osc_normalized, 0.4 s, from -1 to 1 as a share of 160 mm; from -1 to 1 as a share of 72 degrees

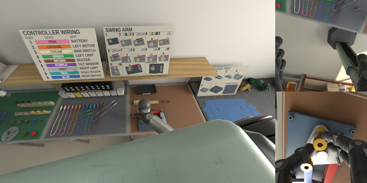R 356 -110 886, 0 0 -100, 99 14 0, 22, tips 0 -21 145, 23 10 146, 0 18 147, -23 86 142. L 361 429 1403, 0 0 -100, 0 -100 0, 126, tips 0 76 145, 23 -74 147, 0 -74 147, -23 -74 147. Base. Head -13 56. Camera 122 -14 1638, 54 -13 -83, -22 -97 0

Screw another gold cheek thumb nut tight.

[0.002, 0.001, 0.000, 0.000, 0.000, 0.000, 0.46, 0.000, -0.029, -0.003, 0.000, 0.067, 0.002, 0.000, 0.025, -0.007, 0.000, 0.069, -0.055, 0.000, 0.000, 0.000, 0.000, 0.000, 0.000, -1.00, 0.000, 0.000, 0.000, 0.000, 0.000, 0.000, 0.000, 0.000, 0.000, 0.000, 0.000, 0.000, 0.000, 0.000, 0.000, 0.000, 0.000]
